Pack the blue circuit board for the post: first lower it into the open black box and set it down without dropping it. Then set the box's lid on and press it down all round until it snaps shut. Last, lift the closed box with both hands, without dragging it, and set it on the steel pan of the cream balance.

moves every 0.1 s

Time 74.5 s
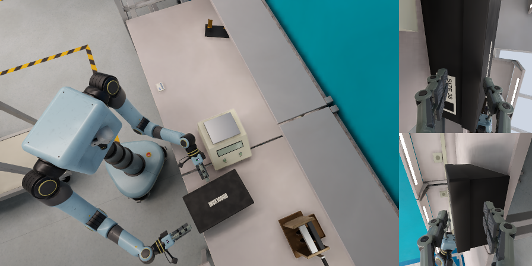C572 R485798221584522550481598489058e368793231 L507799283543538418517407466057e413800360

hold
R502499502 L501499498
R505499504 L502498495
R508498507500501500500 L504498493
R510498509 L505498491499500501500
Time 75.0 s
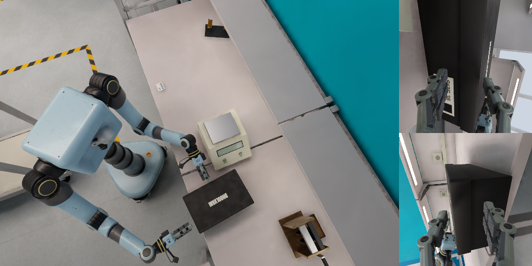C572 R487798223584522550481598489058e369793233 L508798281543538418517407466057e414800358

R510498509499501500500 L505498490
R510499508 L505497490
R509499507 L504499491
R508499505 L504499493
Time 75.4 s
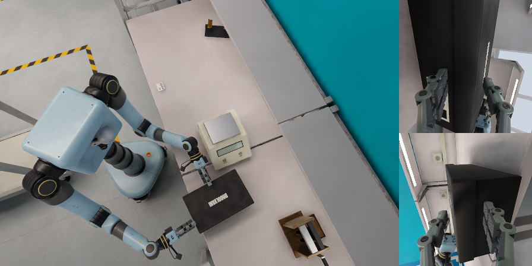C572 R490798226584522549481597488058e372793235 L510798278543537418518407467057e416798355

R506499504 L503499494
R504500503 L502499496
R502500502 L501499497
L500500499
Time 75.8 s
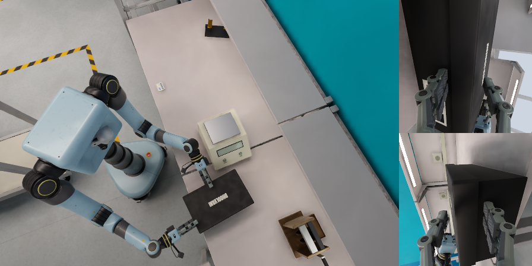C572 R493798227584522549481597488058e374792236 L511798275543537418518407467057e417797354

R500499500
hold
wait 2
R500500500500500500467 L500499500500500500468
hold
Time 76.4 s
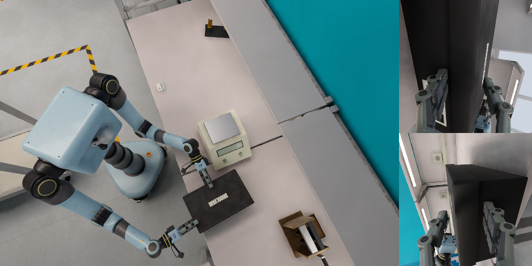C572 R493798227584522549481597488057e374792236 L511798275543537418518407467057e417797354

hold
L499499500
hold
hold
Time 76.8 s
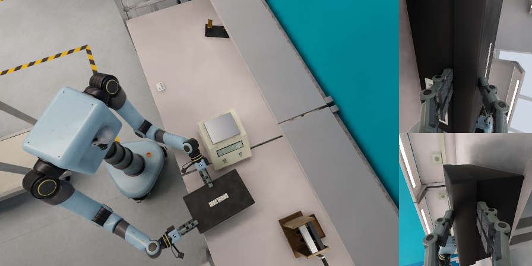C572 R493798227584523549480597488038e374792236 L511798275543538418518407466041e417797354

hold
hold
hold
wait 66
R499495502 L500495499
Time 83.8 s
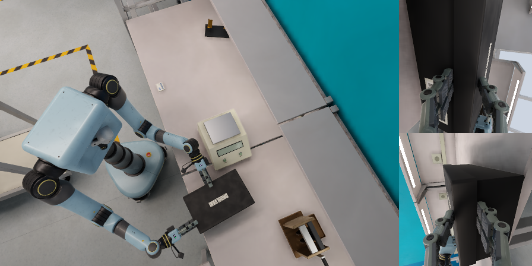C572 R493798227584523549480597488036e375792236 L511798275543538418518408466040e417797354

R499490501 L500489499
R500480501 L500479499
R500472501 L499471499
R500464501 L500464499
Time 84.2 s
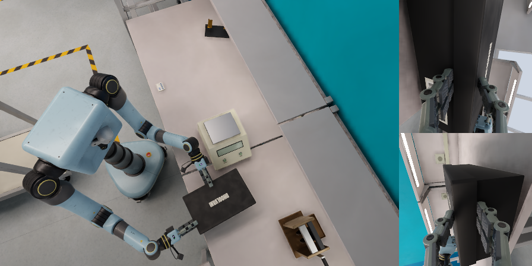C572 R493790227584523548480597488036e375792235 L511790275543538418518408466040e419796352

R500462502 L500461499
R500460502 L500459500
R500460501 L499459500
R500460501 L500459499
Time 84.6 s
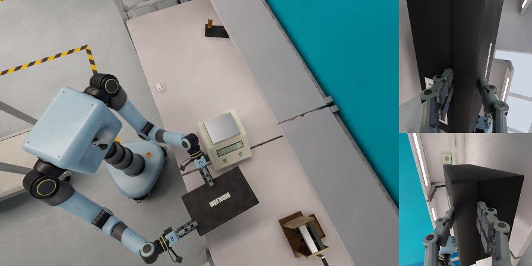C572 R493774227584523548480597488036e377789233 L511774275543539418518408466040e423793349

R500460501 L500459499
R500462503501499500500 L500461501
R501464505501498500500 L499463504
R504472511501497499500 L500470511499498499500
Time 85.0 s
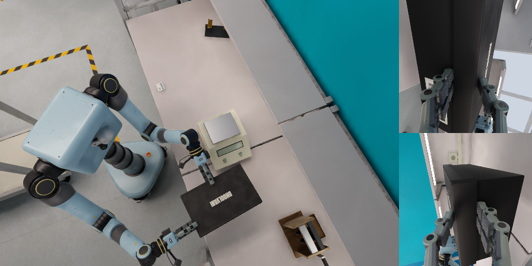C572 R493760228584524549480597488036e381785230 L511760277543539418519408466040e429789346

R507480519501495499500 L500478519499496499500
R510489528501493500500 L500487529499494499500
R513495534500492500500 L500494536498493500500
R514499538500491500500 L500498539498492499500
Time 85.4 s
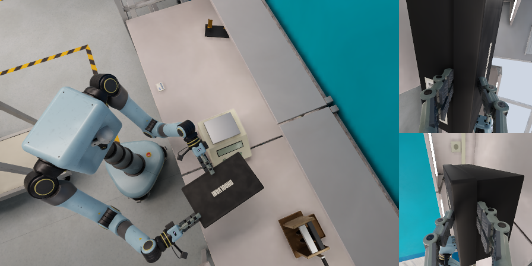C572 R497756239579523556481597486036e388783234 L511756289550538422521408468039e431790352

R515500538501491500500 L501498540499492499500
R514500539501491500500 L500498540499492499500
R515500539501491500500 L500498539499492499500
R515500539501491500500 L500499539499491499500
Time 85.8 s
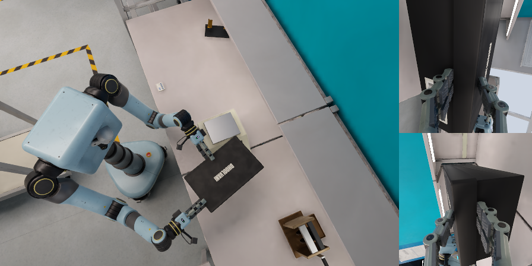C572 R503756253572523565483597484036e397781243 L511756305558538429524408470039e432794366

R515500539501491500500 L501498539499491499500
R515500540501491500500 L501499539499492499500
R515499541501491500500 L502498539499492499500
R515500541501491500500 L501498539499492499500
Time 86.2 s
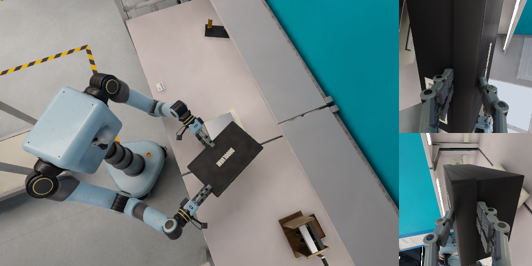C572 R510756268565523573485597482036e404776252 L512756320566539436528408473039e433795385

R515499541501491500500 L502498539499492499500
R515500541501491500500 L502499539499491499500
R516500541500491500500 L502498539499491499500
R516500542501490500500 L502498539499491499500
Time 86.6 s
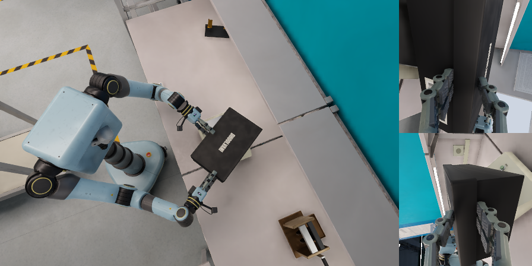C572 R516756284556523580488597481036e411770259 L512756336573538444531408477039e432789409

R515500541501491500500 L502498538499492499500
R515500541501491501500 L502498537499492499500
R514501539501491501500 L502498535499492499500
R511502533500492500500 L502500529499494499500
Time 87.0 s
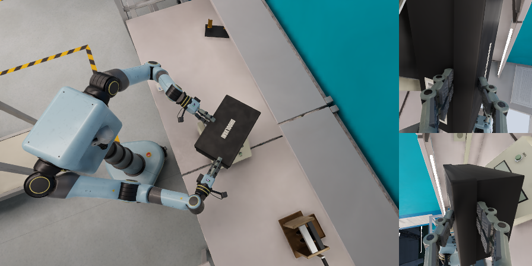C572 R522756298548523585489597480036e418759264 L513756349578538451533408480039e430773435

R508505524500494500500 L502503521500496499500
R503507514 L500505511500497499500
R501508507 L500505504
R499507503 L500504500
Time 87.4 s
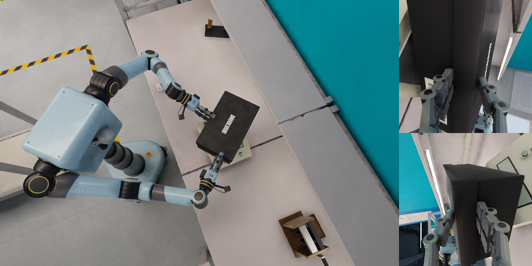C572 R525758304544523587490597479036e421753266 L513759355581539455534408482039e428762445

R499504502 L500502499
hold
hold
R498501501
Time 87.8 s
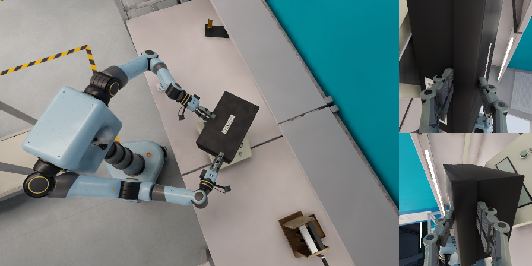C572 R525759304544523587490597479036e421753265 L513759355581539455534408482039e428763445

L500499499
hold
hold
R499502502 L500500499
R499504502 L500502499
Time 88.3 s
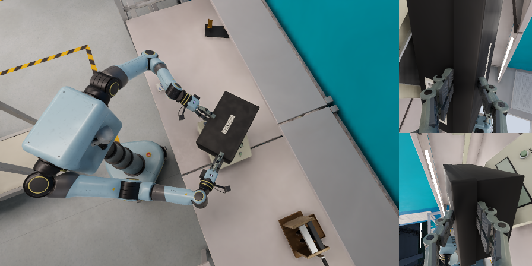C572 R525759304544523587490597479036e421753266 L513759355581539455534408482039e427763445

R498506501 L500503499
R498506501 L500504498
R498506501 L500504498
R498506501 L500504499
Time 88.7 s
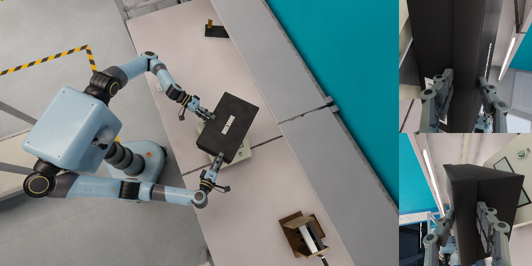C572 R525761304544523587490597479036e421754265 L513761355581539455534408482039e426765444

R499498501 L500497500
hold
hold
hold
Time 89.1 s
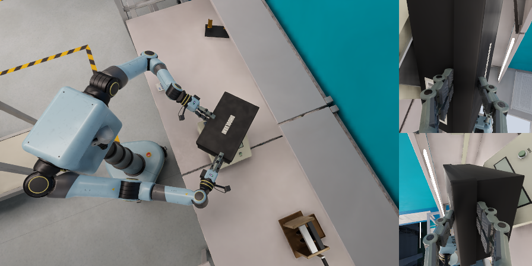C572 R525761305544523587490597479036e421753266 L513761355581538455534408482039e427764445

hold
hold
R498501501 L500500498
R498503501 L500502498
R498505501 L500504499
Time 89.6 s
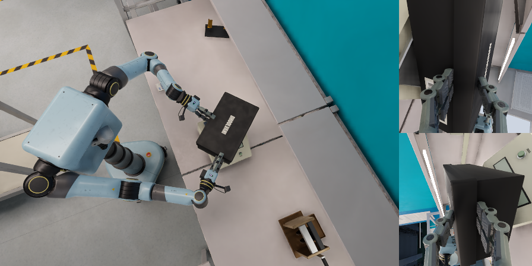C572 R525761304544523587490597479036e421754266 L513762355581538455534408482039e426765444

R499498501 L500498500
hold
hold
hold
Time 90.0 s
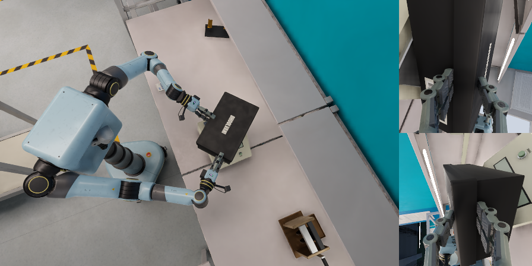C572 R525761305544524587490597478036e421753266 L513761355581538455534408482039e426764445

hold
hold
R498501501 L499500498
R498502501 L500501498
R498503501 L500501499
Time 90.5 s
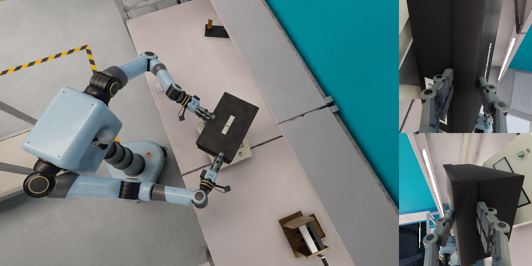C572 R525761304544524587490597478036e421753265 L513762355581538455534408482039e426765444

R498503502 L500501499
hold
hold
hold
R499502501 L500501499
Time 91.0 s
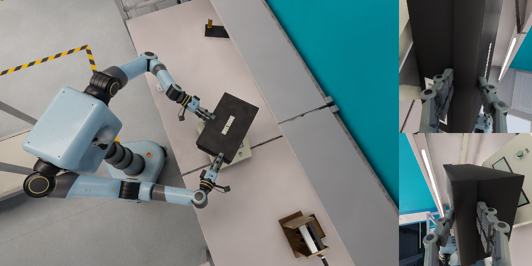C572 R525762304544523587490597479036e421754266 L513762355581538455534408482039e426765444

R499503501 L500502499
R499503501
hold
hold
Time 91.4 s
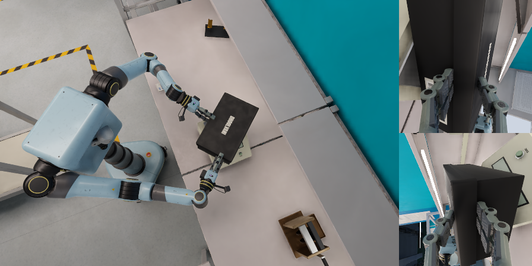C572 R525763304544523587490597479036e421754265 L513763355581538455534408482039e426766444

R498502501 L500501499
R498503501
L500502499
R499503501501499501526 L500502499499500499523
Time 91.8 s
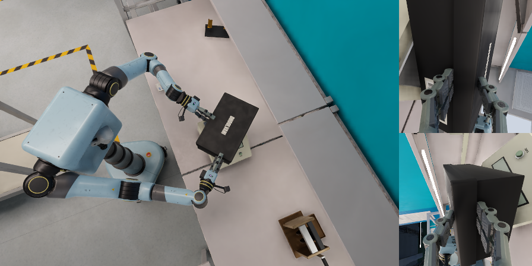C572 R525763304544523587491597479036e420754265 L513763355581538455533408481039e425766444

hold
hold
hold
hold
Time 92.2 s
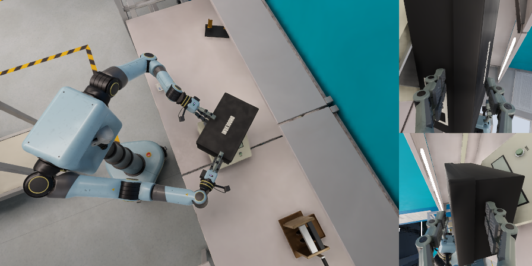C572 R524763305543522587490597480063e421753265 L513764355581537455533407482062e425767443

hold
hold
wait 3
R498499496 L496499503
R495499491 L492498506
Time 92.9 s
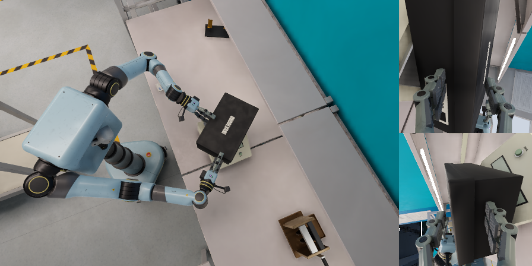C572 R524763304543523587490597480063e421754265 L513763356581537455533407482062e425765445

R493498488 L488497507
R492498487 L487497509
R493497486 L487497507
R491499485500501500500 L487493500499501499500e517416512
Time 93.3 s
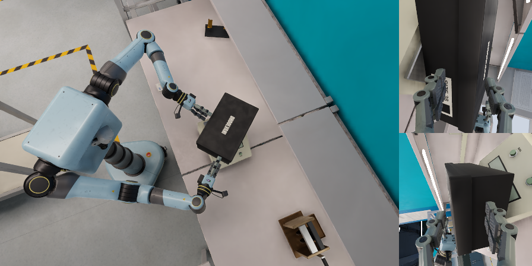C572 R521763298543523587490597480063e419757263 L508763359581537455532407482062e427738456

R489499482500503500500 L489486494496500497500e510461502
R484500474500506500500 L491472490491498493500e500505500
R478499467500509500500 L491461490487495490500
R476500465500510500500 L496457489485493492500
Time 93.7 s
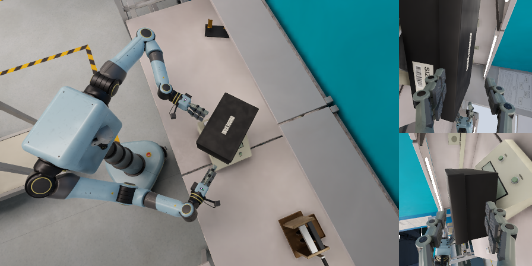C572 R516763289550523583488597480063e412768261 L505753355585526454525403493062e428734456

R477499467500509499500 L503460489484493496500
R480500468500509499500 L508465488484493499500
R479500467500509500500 L513468487484492501460
R476500462501510500500 L523474482484493507460
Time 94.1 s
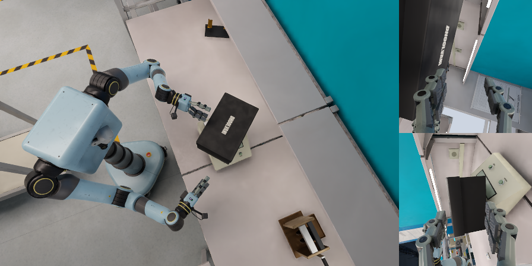C572 R506763274562523575485597482063e403779258 L508737351591514460523404519056e429772437

R472500457501511500500 L534480475483495513460
R470500452500513500500 L543488467485497518460
R467500449500514500500 L547494461487499521462
R465499447500515500500 L548499456490500522500
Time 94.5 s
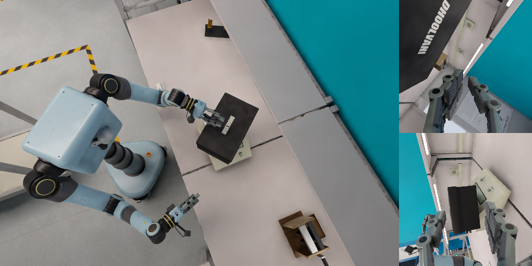C572 R493763255575523562482597485063e389788249 L526733338587529459544419537002e445785396

R465500446500515500500 L546502453492501522500
R465499446501515499500 L543505450495500521500
R465500446501515499500 L540507449498499521500
R469499453500513499500 L534512446501497521500
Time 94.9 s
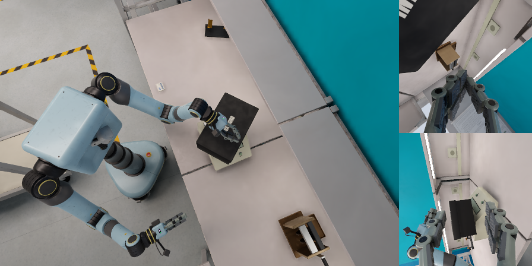C572 R479763234586523546480597489063e370793233 L543735318575550457566438542000e456773366

R476499463500510500500 L529516445505495520500
R486499478500506500500 L522524445510492519500
L517530447515490517500
R499500498 L509539453521488513500
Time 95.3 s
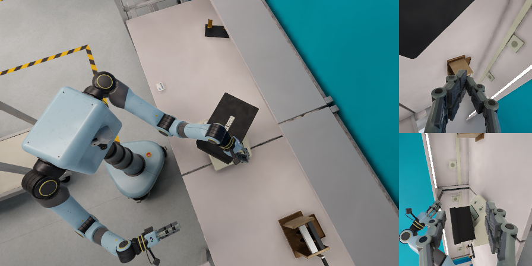C572 R474763226589523539479597491063e359791224 L553745297563574475576450542000e460753343

L503545462525487508500
L498553474527487501500
L496557485527489495500
L496563495523492492500
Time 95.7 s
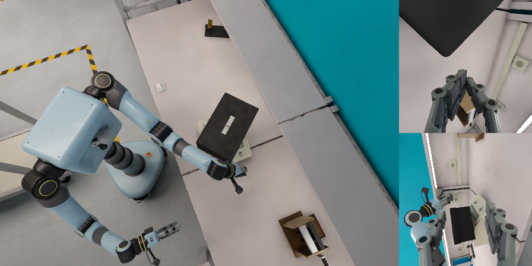C572 R474763226589523539479597491063e359791224 L552767287563577513570437534000e455740328

L497564501518495491500
L497567506511496492500
L496567510506498493500
L495567514501498495500
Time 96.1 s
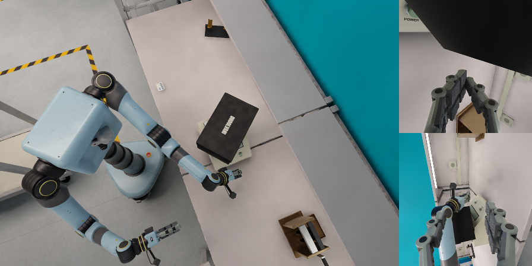C572 R474763226589523539479597491063e359791224 L551789289569568527562426528000e451745325

L494566516499498496500
L494556516497498498500
L494545514497498499500
L496528510
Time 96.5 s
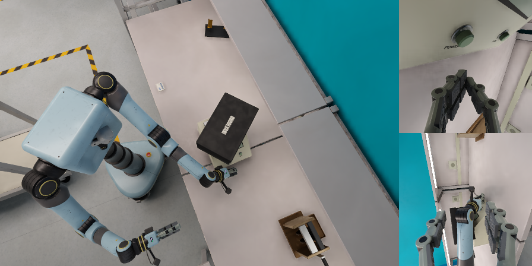C572 R475763226589523539479597491063e359791224 L549811295570566527558425531000e449756329

L497516506
L498506503
hold
hold
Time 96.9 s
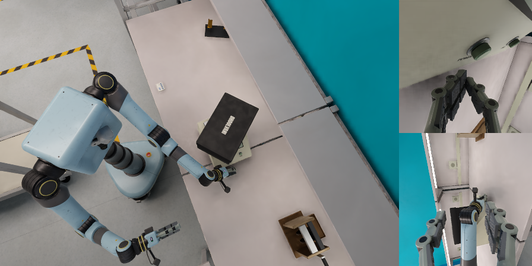C572 R474763226589523539479597491063e359791224 L548816296571566527558425532000e448759330

hold
L500500501
L499500502
L498500504
L497499506
L498499507
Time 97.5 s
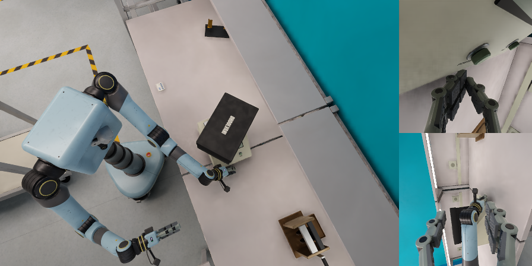C572 R474763226589523539479597491063e359791224 L548816298570566527558425532000e446762331

L497500507
L497500508
L496499510
L496499515501499500500
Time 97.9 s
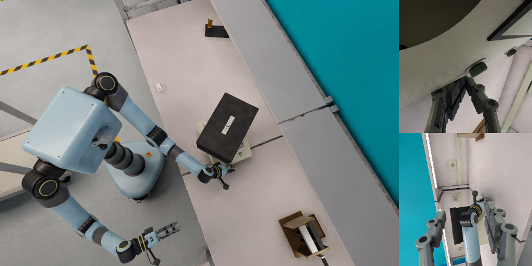C572 R475763226589523539479597491063e359791224 L547816300571566526558425532000e443768332

L494499520
L494499526
L494499532502498501500
L495500534
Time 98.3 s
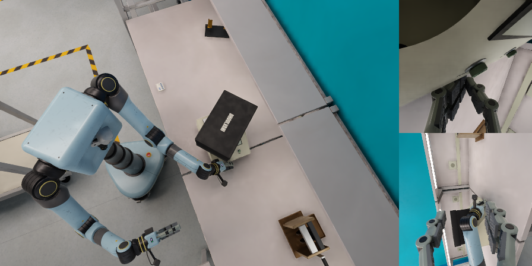C572 R475763225589523539479597491063e359791224 L544816306570566526558425532000e438776335

L495499532503498500500
L494500530503498500500
L494500529503497501500
L495500528
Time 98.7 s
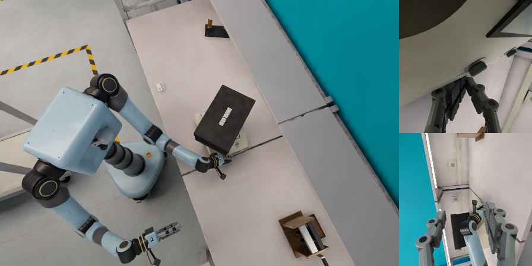C572 R475763225589523539479597491063e359791224 L543816315570566528558425532000e435782340

L494500529503498500500
L494499530503498500500
L494500531503497501500
L494500531504497501500
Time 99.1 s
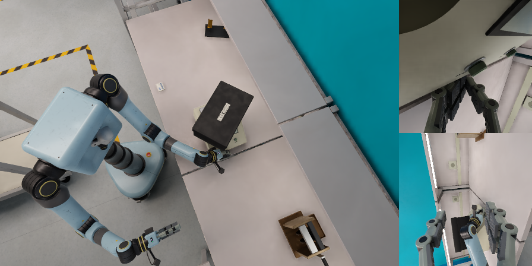C572 R475763225589523539479597491063e359791224 L541816323569566529558425532000e431786345

L494499530504497501500
L493499530503497501500
L493499530503497501500
L493499530
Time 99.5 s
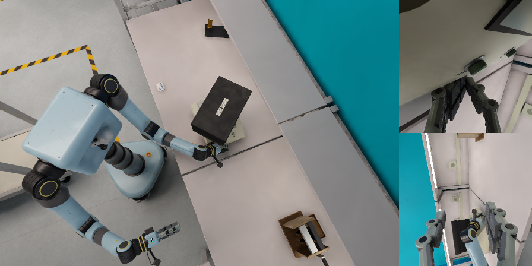C572 R475763225589523539479597491063e359791224 L538816332568566531559425531000e429790349

L494499529503497500500
L493499530
L492499529503497501500
L492499530
